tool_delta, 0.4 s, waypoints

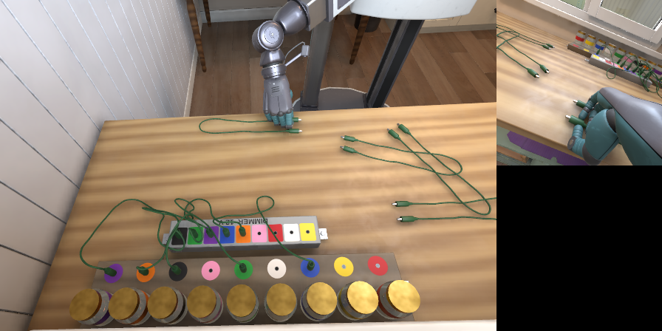R 92 587 536, 30 95 -3, -9 0 -100, 0, tips 18 34 103, 19 60 104, 7 36 87, -8 32 78, -18 33 70. Base. Camera 582, -4 83 56, 100 5 0

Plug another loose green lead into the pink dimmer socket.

R500500501t502512492i503487491m500498496r500499496l501499497 B500500500
